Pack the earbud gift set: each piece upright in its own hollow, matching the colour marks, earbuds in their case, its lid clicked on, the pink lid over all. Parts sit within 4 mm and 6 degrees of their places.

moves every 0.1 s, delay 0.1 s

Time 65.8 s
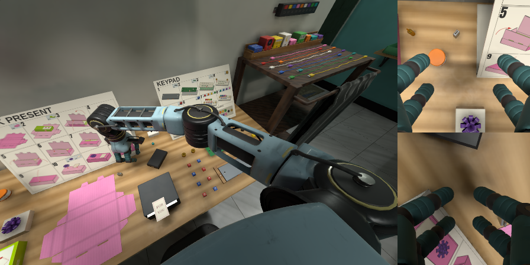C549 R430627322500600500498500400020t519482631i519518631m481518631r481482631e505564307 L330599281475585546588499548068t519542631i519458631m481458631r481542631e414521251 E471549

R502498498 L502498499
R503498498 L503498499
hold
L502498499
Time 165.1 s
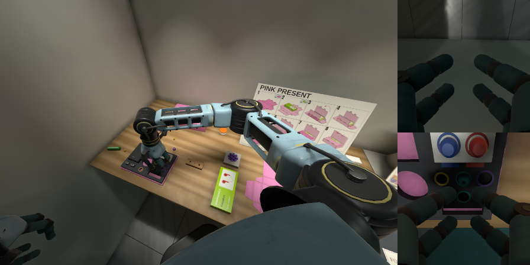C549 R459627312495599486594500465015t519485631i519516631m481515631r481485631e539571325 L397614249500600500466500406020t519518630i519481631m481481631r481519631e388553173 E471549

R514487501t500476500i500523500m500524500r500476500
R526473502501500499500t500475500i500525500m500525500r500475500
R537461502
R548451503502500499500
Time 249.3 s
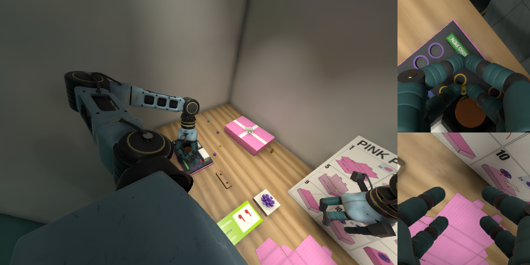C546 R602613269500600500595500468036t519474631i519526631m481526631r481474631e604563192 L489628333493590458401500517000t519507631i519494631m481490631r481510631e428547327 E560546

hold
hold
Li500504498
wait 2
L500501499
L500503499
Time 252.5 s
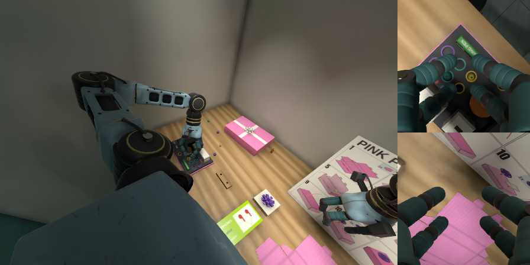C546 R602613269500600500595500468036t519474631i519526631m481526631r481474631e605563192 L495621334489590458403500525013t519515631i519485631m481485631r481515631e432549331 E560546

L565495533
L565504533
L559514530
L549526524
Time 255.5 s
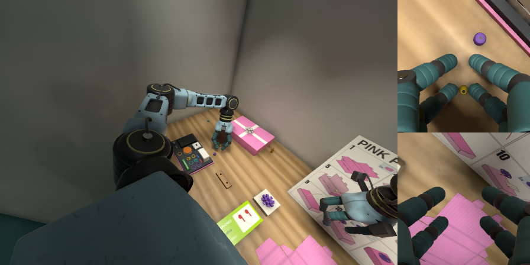C546 R602613269500600500595500468036t519474631i519526631m481526631r481474631e604562192 L530636353489590458403500526009t519512631i519486631m481486631r481513631e468565346 E560546

L500499499t500494500i500506500m500501500r500499500
Li500506500r500499499
Lt500499499i500502499m500503499r500495498
L499498499500501499500t500497498i500505497m500507497r500491497
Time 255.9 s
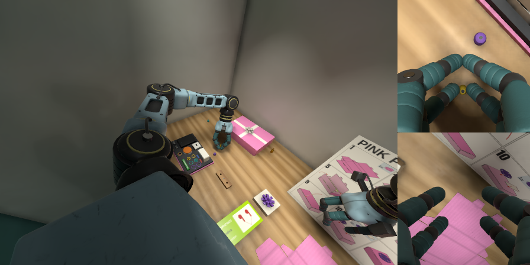C546 R602613269500600500595500468036t519474631i519526631m481526631r481474631e604563192 L530636353489590458403500526000t519505632i519492632m481488632r481511632e468565346 E560546

L499493499
L498485498500503500500i500504498
L495471496500509500500
L488459494500517500500
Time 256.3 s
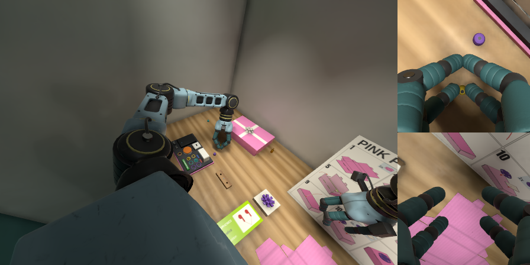C546 R602613269500600500595500468036t519474631i519526631m481526631r481474631e604562192 L529634353489590458404500527000t519505631i519492631m481488631r481509632e468564346 E560546

L474455487500526500500
L461458481500533501500
L449470475500538501500
L444483473500540501500
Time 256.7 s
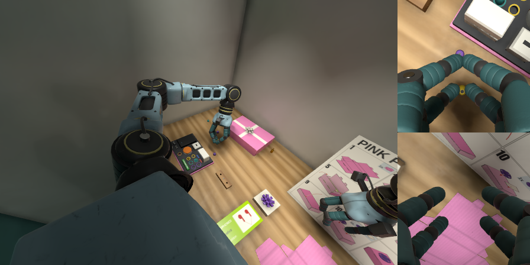C546 R602613269500600500595500468036t519474631i519526631m481526631r481474631e604562192 L522620349479590463414501551000t519505631i519492631m481488631r481509632e461560346 E560546

L441499471499541501500
L442511471499540502500
L450523475499536502500
L462531481499529501500
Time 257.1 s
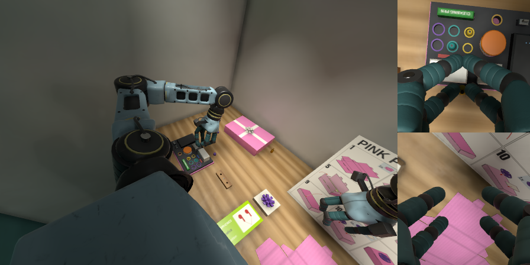C546 R602613269500600500595500468036t519474631i519526631m481526631r481474631e604563192 L503618341464591478447500585000t519505631i519492631m481488631r481509632e448555341 E560546

L477531489499520501500
L489525494499512501500
L496514497t500498499
hold
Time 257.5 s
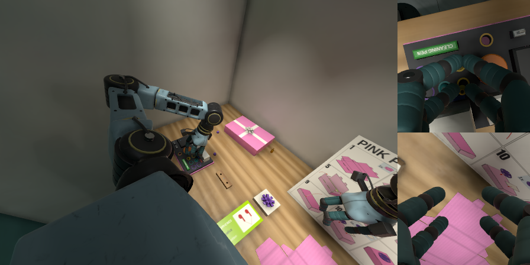C546 R602613269500600500595500468036t519474631i519526631m481526631r481474631e604563192 L493628336458590488472500596000t519505631i519492631m481488631r481509632e443554339 E560546

Li500503498
hold
hold
L499501500
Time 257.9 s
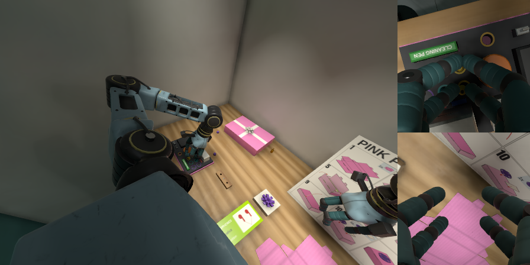C546 R602613269500600500595500468036t519474631i519526631m481526631r481474631e604563192 L492629336458590488474500597000t519505631i519492630m481488631r481509632e443555339 E560546

L498502500t500498499
L498503500
L498503500
L499503500
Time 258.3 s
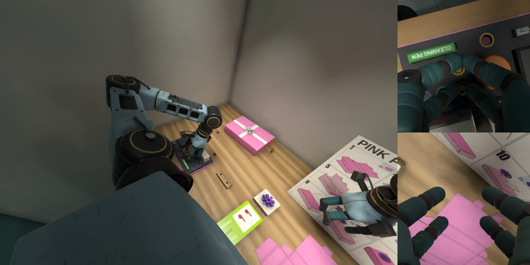C546 R602613269500600500595500468036t519474631i519526631m481526631r481474631e604563192 L492630336458590488474500597000t519505631i519492630m481488631r481509632e443555339 E560546

L499503499
L500502499
hold
hold
Lt500499499i500503499m500506498r500494497
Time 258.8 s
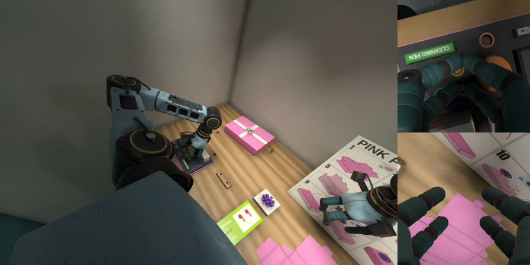C546 R602613269500600500595500468036t519474631i519526631m481526631r481474631e604563192 L492631337458590488474500597000t519505631i519492630m481488631r481509632e444555339 E560546

Lt500504500i500499500m500503499r500499499
Lt500508500i500494500m500499499r500504499
Lt500509501i500493501m500498500r500506500
Li500495501m500497500
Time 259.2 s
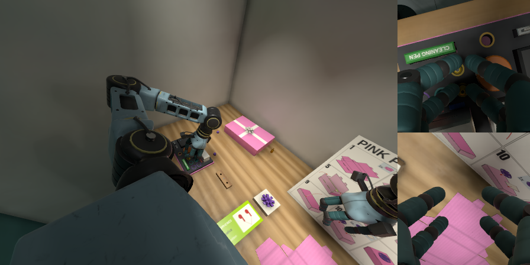C546 R602613269500600500595500468036t519474631i519526631m481526631r481474631e604563192 L492631337458590488474500597005t519510631i519489630m481487631r481511631e443555339 E560546

Lt500503500r500505500
L499498499m500497500
L499494499
L502483505500502499500r500501500
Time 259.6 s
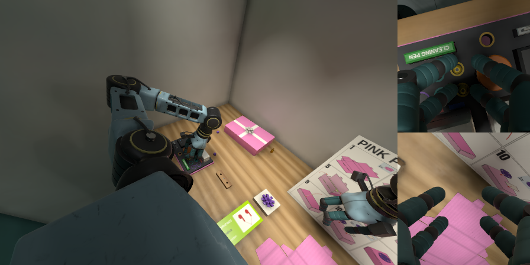C546 R602613269500600500595500468036t519474631i519526631m481526631r481474631e604563192 L492631337458590488474500597013t519515631i519486631m481485631r481515631e443555339 E560546

L505468515500504499500m500501500
L511462533500507500500m500501500r500499500
L517466552500511501500
L522476566500514501500
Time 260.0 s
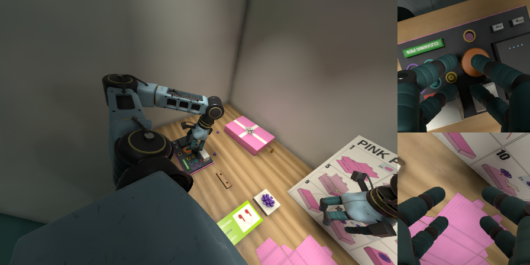C546 R602613269500600500595500468036t519474631i519526631m481526631r481474631e604563192 L494622344458590491479501598013t519515631i519486631m481485631r481515631e443554339 E560546

L524485574501516500500
L525492576501518500500e537509516
L525497577502519500500
L525501577502519500500
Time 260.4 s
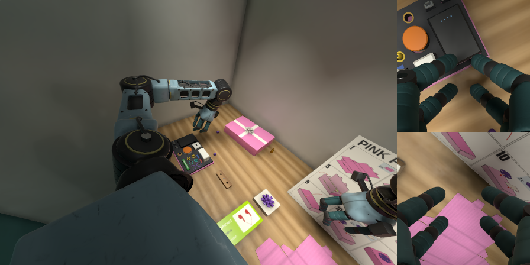C546 R602613269500600500595500468036t519474631i519526631m481526631r481474631e604563192 L502617369457590497498502600013t519515631i519486631m481485631r481515631e453557343 E560546

L525506577503518500500
L524514573503516500500
L522523566503515500500
L516528550503512500500
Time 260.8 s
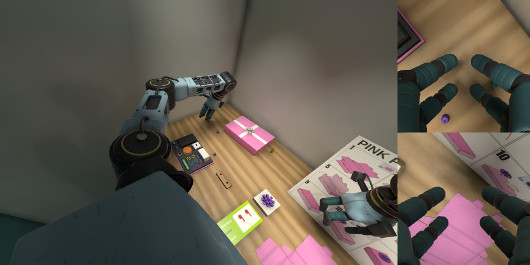C546 R602613269500600500595500468036t519474631i519526631m481526631r481474631e604563192 L510620396457590505517502599013t519515631i519486631m481485631r481515631e470560347 E560546

L510527530503508500500
L504520513503505500500
hold
hold
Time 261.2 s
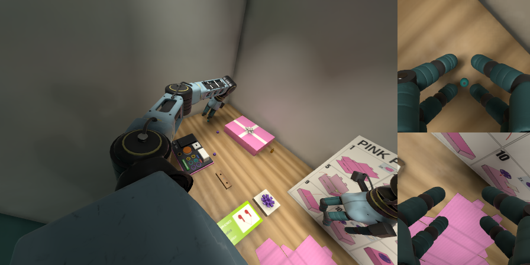C546 R601613268500600500595500468036t519474631i519526631m481526631r481474631e604562192 L513628407458590510525501597013t519515631i519486631m481485631r481515631e484565346 E560546

hold
L500500499
hold
hold
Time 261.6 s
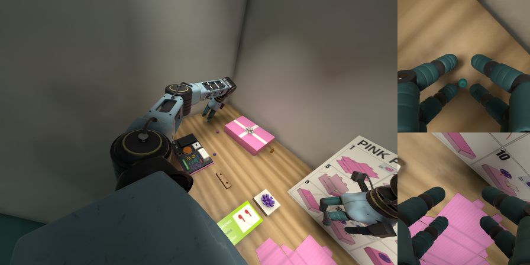C546 R602613269500600500595500468036t519474631i519526631m481526631r481474631e604563192 L514629407458590512526500597013t519515631i519486631m481485631r481515631e484565346 E560546

hold
L498500498t500505500i500494500m500494500r500505500
L497502498
L497505498
L498508498m500498500
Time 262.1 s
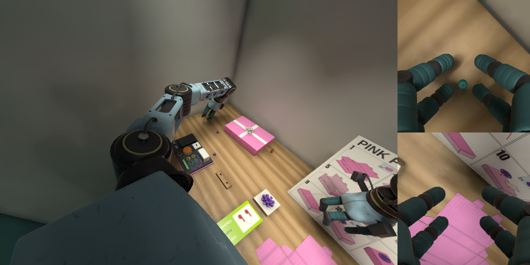C546 R602613269500600500595500468036t519474631i519526631m481526631r481474631e604563192 L513630407458590512526500597021t519519631i519481631m481481631r481518631e484565346 E560546

L498511498
L499512498
L499510499
L500507499
